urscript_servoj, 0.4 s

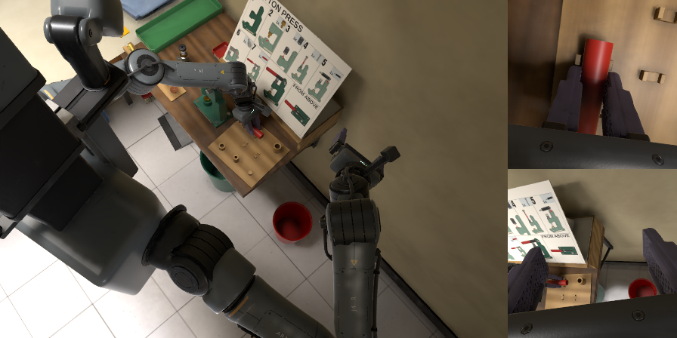R joints -31 77 65 138 -74 -9 -44, 442 -393 488, 80 13 -59, -4 -96 -26, 94. L joints 73 -8 -122 36 -45 26 -135, 558 -48 34, -7 -31 -95, -98 20 0, 24. Torso joints 516. Base. Camera -13 -372 1310, 32 17 -93, 54 -84 3
servoj([-0.5463, 1.3419, 1.1425, 2.4149, -1.2834, -0.1562, -0.7629]) # right
rq_move(0) # right
servoj([1.2744, -0.1391, -2.1322, 0.6328, -0.7891, 0.4484, -2.3539]) # left
rq_move(190) # left
set_torso([0.516])
set_base([0.000, 0.000, 0.0000])

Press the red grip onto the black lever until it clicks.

servoj([-0.5467, 1.3433, 1.1411, 2.4144, -1.2812, -0.1574, -0.7621]) # right
servoj([1.3039, -0.1123, -2.1095, 0.6919, -0.8048, 0.4272, -2.3438]) # left
rq_move(255) # left
set_base([0.000, 0.000, -0.0002])
